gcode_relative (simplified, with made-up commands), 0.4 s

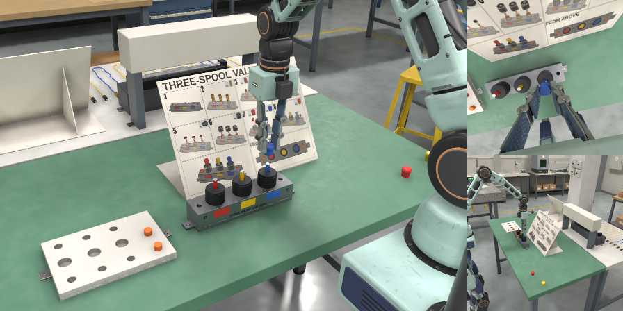R 520 -2 167, 0 0 -100, -1 -100 0, 24. Base. Camera -267 583 695, 74 -46 -50, -52 -86 2

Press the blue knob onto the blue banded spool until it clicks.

G91 G1 X-0.5 Y0.1 Z-19.7 A0.3 B-0.6 C0.1 S0.0
